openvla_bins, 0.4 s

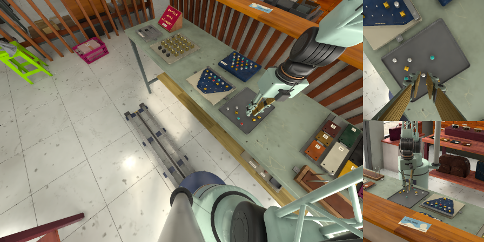R 374 -51 638, 0 45 89, 100 2 -1, 22. Camera 1457, 0 -45 -89

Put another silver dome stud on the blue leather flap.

129 134 141 128 128 128 32
